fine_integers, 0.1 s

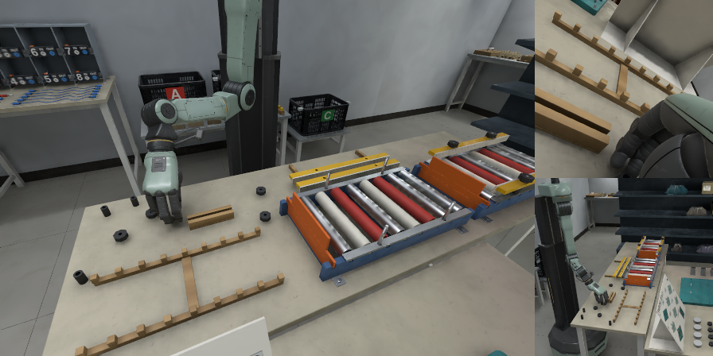R 543 -164 22, 4 0 -100, 99 14 4, 27, tips 19 33 148, 31 79 150, 8 79 150, -13 48 79. Base. Camera 1017 83 487, -81 0 -59, -1 100 2
54327,-16390,2203,20363,23533,476,2677,1894,3328,14832,3087,7920,15001,844,7911,14962,-1333,4814,7941,0,0,0

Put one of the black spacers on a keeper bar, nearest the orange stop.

54327,-16390,2222,20361,23532,477,2021,1993,3675,14832,3087,7464,15001,844,7461,14962,-1331,4814,7952,-2,0,-3
